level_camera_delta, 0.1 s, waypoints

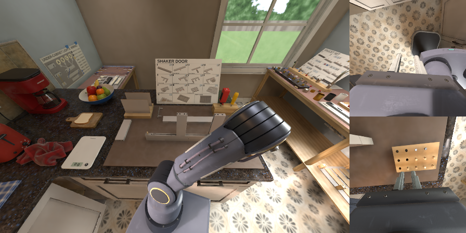R 376 578 348, 1 100 2, 100 -1 -3, 18. L -314 468 -332, 0 100 0, 28 0 96, 36. Base. Head -73 45. Camera 1594, 0 70 71, 100 0 0

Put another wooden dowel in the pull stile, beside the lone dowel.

R502528498498499501500 L500500500500500500500 B500500500
